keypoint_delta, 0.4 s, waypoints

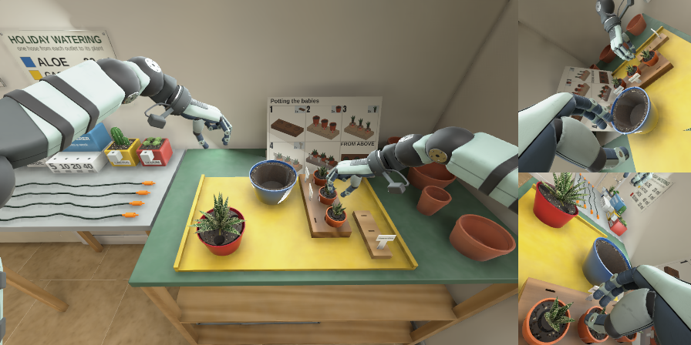R 219 418 415, -14 99 -1, -84 -12 53, 18, tips 12 24 105, 20 55 106, 6 54 105, -8 34 55. L -112 287 459, 8 99 7, -94 10 -33, 36, tips 13 -15 104, 20 -64 105, 5 -64 105, -8 -34 55. Base. Camera 549, 0 64 76, 100 0 0

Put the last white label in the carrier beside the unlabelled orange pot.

R545501457485498486508502509t500500499i500500500m500500500r500500500 L500500500495501498503500501t500500500i500500500m500500500r500500499 B500500500
